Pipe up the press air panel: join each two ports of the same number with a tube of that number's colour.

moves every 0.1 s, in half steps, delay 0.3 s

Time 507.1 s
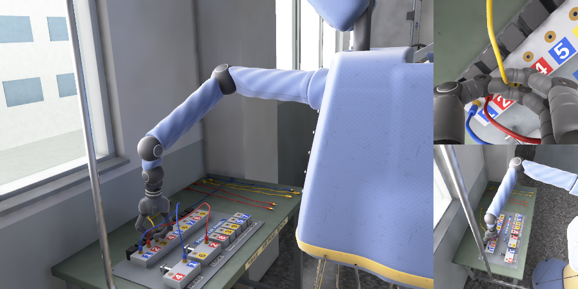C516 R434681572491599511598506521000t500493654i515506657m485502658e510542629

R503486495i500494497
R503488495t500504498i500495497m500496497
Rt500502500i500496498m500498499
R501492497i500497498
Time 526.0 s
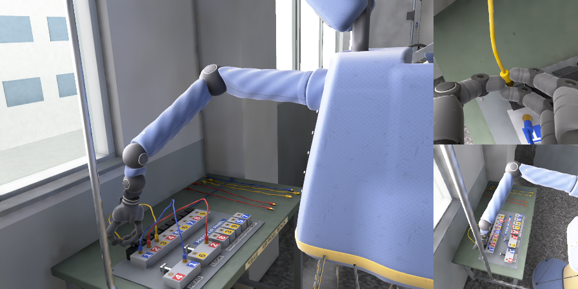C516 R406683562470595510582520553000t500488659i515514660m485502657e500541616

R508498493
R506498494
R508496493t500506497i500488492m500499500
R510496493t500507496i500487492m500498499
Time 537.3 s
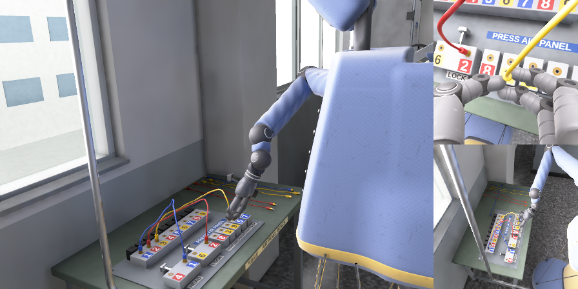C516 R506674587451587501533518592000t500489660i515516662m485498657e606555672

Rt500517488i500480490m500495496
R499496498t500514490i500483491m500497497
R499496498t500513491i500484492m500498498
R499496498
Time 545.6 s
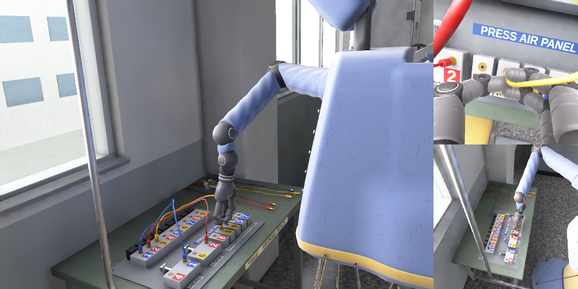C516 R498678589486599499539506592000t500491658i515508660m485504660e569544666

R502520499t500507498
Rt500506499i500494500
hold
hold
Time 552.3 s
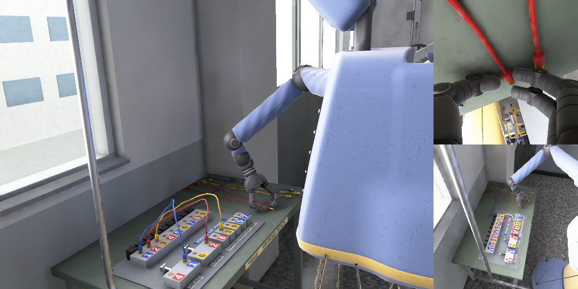C516 R552694651543585468584476549013t500482658i515518660m485517660e599550672

Rt500504500i500495500m500495500
Rm500495500
Rt500501500i500500501
Rt500506496i500494498m500495497
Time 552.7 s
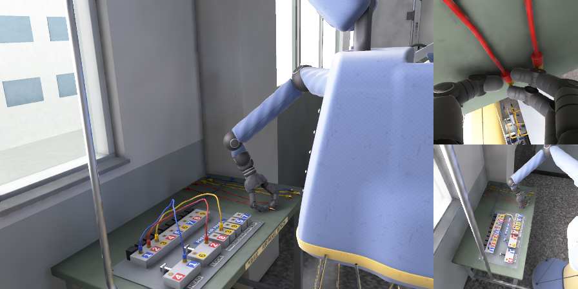C516 R552695651543584469584475548005t500486658i515516659m485511660e598550672

Rt500514490i500487494m500490493
Rt500520485i500481490m500486489
Rt500518487m500490493
Rt500517489i500480491m500490495
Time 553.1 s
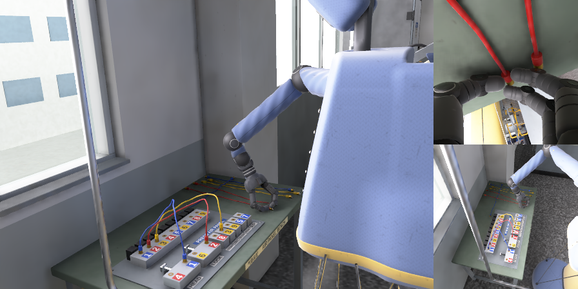C516 R552695651544584469584474548001t500488658i515516659m485505658e598550672

Ri500479491
hold
Rt500518488m500490494
hold
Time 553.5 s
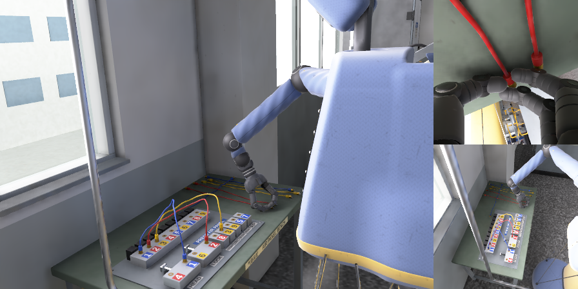C516 R552695651545584469583473548000t500491656i515516658m485500656e597550672

Rt500509494i500489496m500495497
Rt500499500i500499500m500500499
Rt500498500i500501500m500502500
Rt500497500i500502500m500503500
Rt500496500i500504501m500503500
Rt500490501i500509501m500513501
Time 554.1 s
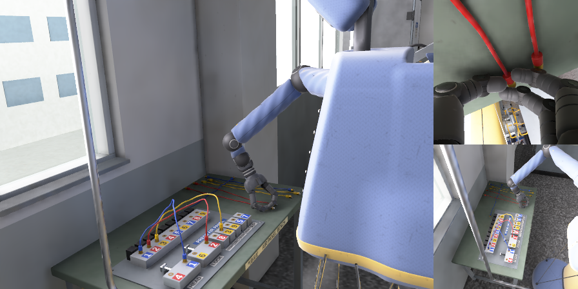C516 R552695651544584469583474548000t500490657i515517658m485501656e597550672

Rt500487502i500511502m500516503
Rt500486504i500511502m500514503
Rt500486505i500503502m500508503
Rt500488506i500497501m500504502
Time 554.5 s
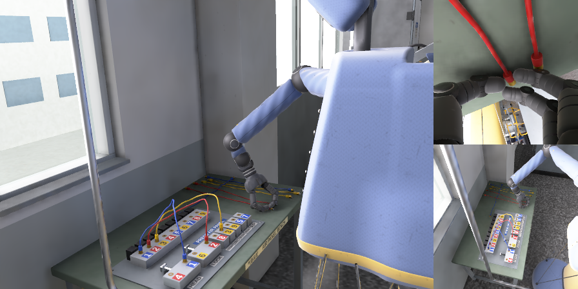C516 R553695651544584469584474549010t500485655i515524659m485512657e598550672

Rt500488505i500494500
Rt500489506i500494500
Ri500495500
hold
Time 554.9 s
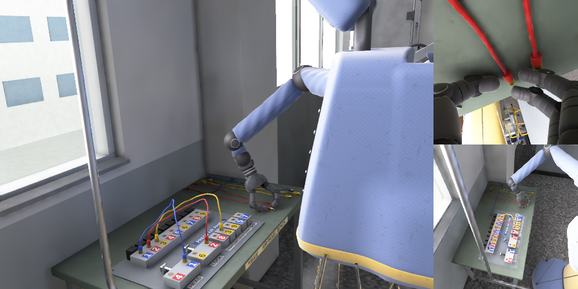C516 R553695651543584468584475548021t500479657i515526660m485520660e599550672

Rt500491505
R502506493
R506506492
R508506491e479502500
R508508491t500492505
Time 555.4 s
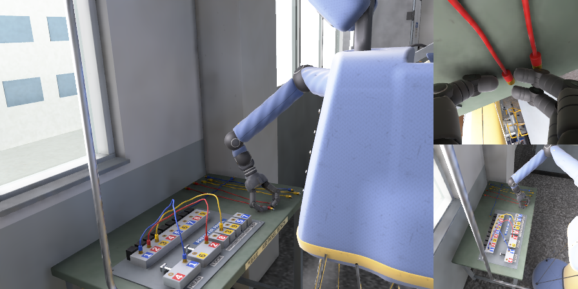C516 R553694651543585468584476548020t500477658i515521660m485520660e600550672

hold
Rt500493506
hold
hold
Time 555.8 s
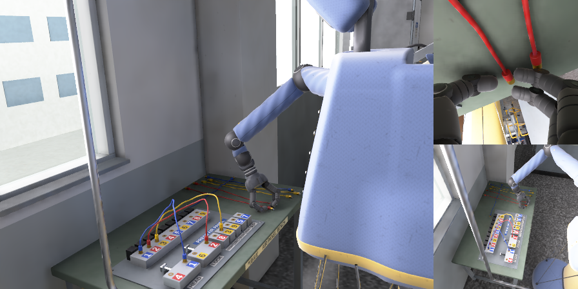C516 R553694651542585468584476548021t500477658i515521660m485520660e600549672

R511504495
R513502496t500494506
Rt500495505
R509506495
Rt500497504
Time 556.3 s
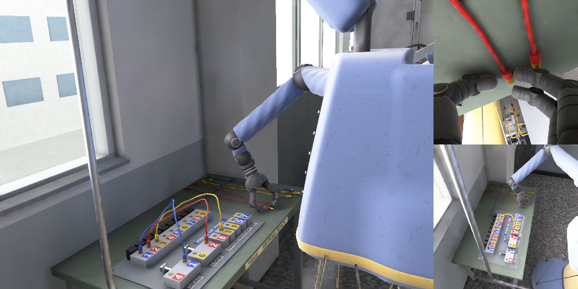C516 R553694651543585468584475548023t500475660i515521660m485520660e600549672

Rt500497503
Rt500498503
hold
Rt500503501i500496500m500496500
Rt500505499i500495500m500495500
Rt500505499i500495500
Rt500504499i500495500m500495500
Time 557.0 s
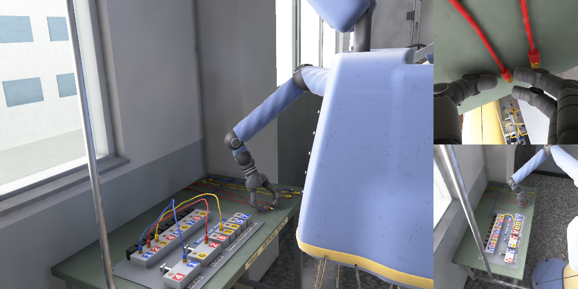C516 R554694651543584468584475548020t500477660i515520660m485519660e600549672

Rt500504500i500495500m500495500
Rt500504500i500495500m500495500
Rt500504500i500495500m500495500
Rt500504500m500495500
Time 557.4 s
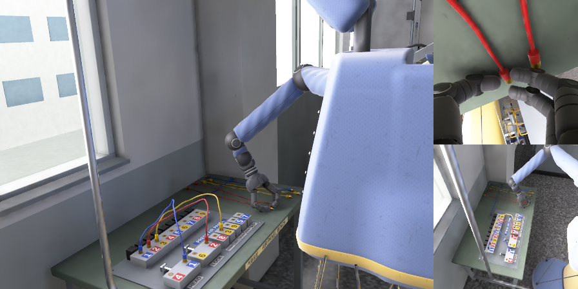C516 R554694651544584468584475548009t500482659i515514660m485513660e600549672

Rt500503498i500497499m500498499
Rt500511493i500490495m500492495
Rt500518487i500484491m500487491
Rt500520485i500481489m500486490
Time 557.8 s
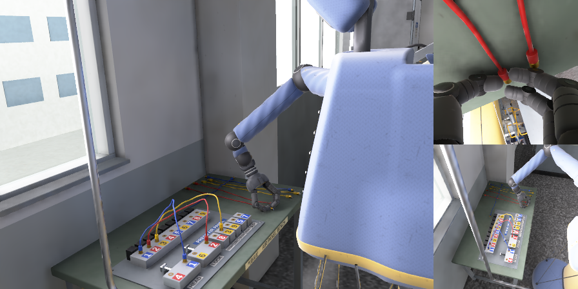C516 R554694651544584469584474548003t500485659i515513660m485508660e599549672

Rt500519487i500478489m500489494
hold
Ri500479490
Rt500519487i500478489m500490494
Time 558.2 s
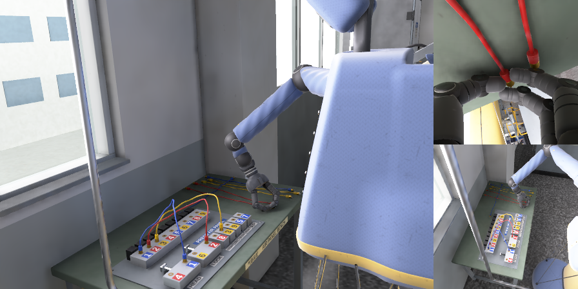C516 R555695651545584469583473548000t500489657i515514659m485500655e599549672

hold
Rt500515491i500482492m500493495
Rt500505497i500493498m500498498
Rt500499500i500500501m500501500
Rt500498500i500502500m500503500
Rt500497499i500503500m500504500
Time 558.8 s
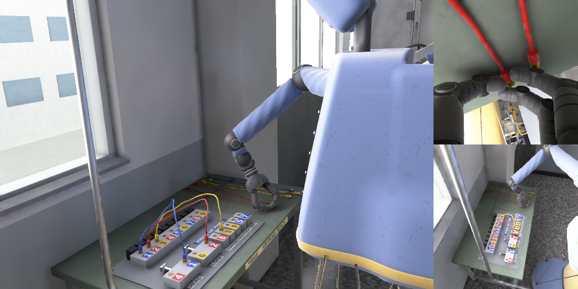C516 R554694651545584469583473548000t500489657i515514659m485499656e599549672

Rt500496499i500505500m500505500
Rt500490501i500511501m500516502
Rt500488502i500512501m500516503
Rt500488503i500507501m500513503
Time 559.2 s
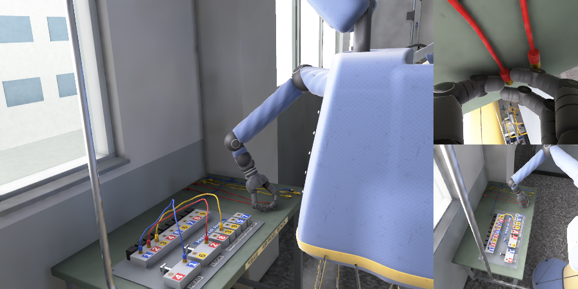C516 R554695651545584469583474549001t500486657i515516659m485503656e599549672

Rt500490503i500499501
Ri500494500m500503501
hold
Rt500494503
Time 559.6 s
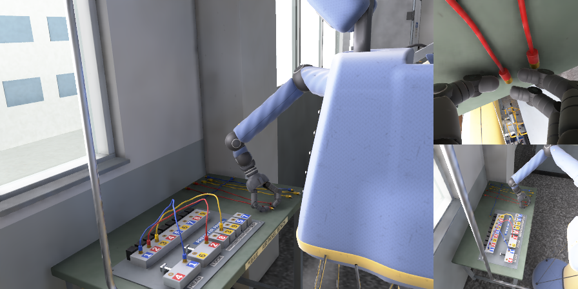C516 R555694651544584468584474548022t500478657i515526660m485519659e600549672

Rt500495503i500499500
hold
Rt500496503
R496502499
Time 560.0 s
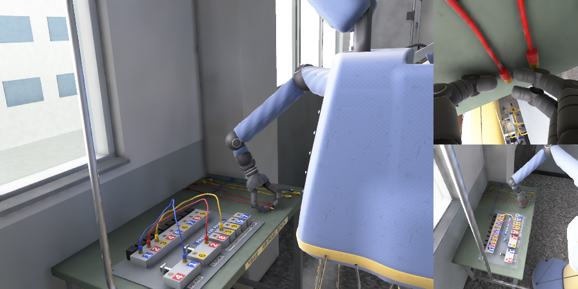C516 R555694651543584468584475548022t500476658i515521660m485520660e600549672

R492500502t500496503
R494502502t500496503
R499504498t500497503
hold
hold
